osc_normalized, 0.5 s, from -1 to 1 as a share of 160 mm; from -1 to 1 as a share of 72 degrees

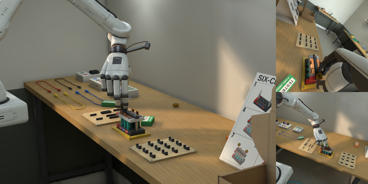R 517 -238 104, 0 1 -100, -61 -79 -1, 26, tips 21 43 177, 34 91 179, 9 89 177, -14 59 84, -31 57 76. Camera -331 -1728 567, 51 83 -24, 85 -53 -3

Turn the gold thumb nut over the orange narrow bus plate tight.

[-0.010, -0.015, 0.003, -0.008, -0.005, 0.763, 0.61, 0.006, -0.004, -0.001, -0.001, -0.004, -0.006, 0.000, 0.000, 0.000, 0.001, -0.006, 0.033, 0.004, -0.005, 0.039]
